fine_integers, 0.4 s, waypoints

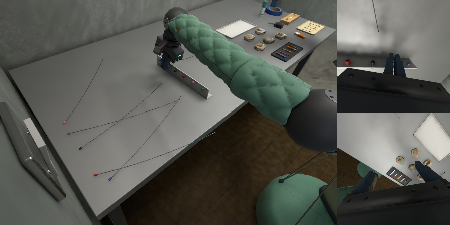R 416 -612 252, 0 0 -100, 0 -100 0, 110. L 857 -413 46, 16 -20 -97, 61 -75 26, 5. Camera 901 302 534, -7 -68 -73, -100 5 5
41567,-61237,25232,-31396,2,35,11000,85690,-41305,4554,27316,9604,1236,455

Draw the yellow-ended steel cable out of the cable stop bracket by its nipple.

41584,-61219,25236,-31390,-7,40,11000,87366,-39827,4571,27215,9964,1286,0
